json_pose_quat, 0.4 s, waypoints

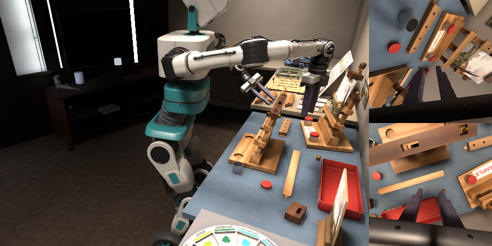R 574 -111 234, -1 6 -100, 59 81 4, 40. L 445 218 148, 77 -45 -46, 64 52 56, 28. Base. Camera 353 -1219 669, -24 87 -43, 97 26 -1
{"right": {"position": [0.574, -0.111, 0.234], "rotation": [0.014, -0.310, -0.950, -0.025], "gripper": 0.040}, "left": {"position": [0.445, 0.218, 0.148], "rotation": [0.518, 0.489, 0.701, 0.041], "gripper": 0.028}, "base": [0.000, 0.000, 0.000]}

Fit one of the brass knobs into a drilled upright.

{"right": {"position": [0.616, -0.095, 0.164], "rotation": [-0.054, -0.100, -0.993, -0.024]}, "left": {"position": [0.445, 0.218, 0.147]}}
